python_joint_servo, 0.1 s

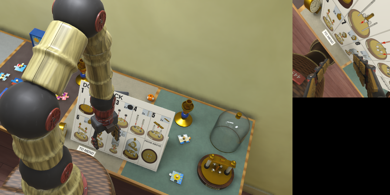R joints 13 3 53 118 -8 6 130, 332 -76 150, 0 -2 -100, 71 -70 1, 76. Torso joints 388. Base. Camera -265 -241 1245, 61 3 -79, 15 -98 9
arm.servo_j([0.234, 0.048, 0.923, 2.058, -0.148, 0.107, 2.263])
arm.gripper.move(0.076)
torso.move(0.388)
base.move(0.000, 0.000, 0.000)

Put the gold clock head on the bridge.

arm.servo_j([0.053, 0.077, 0.904, 2.072, -0.078, 0.083, 2.222])
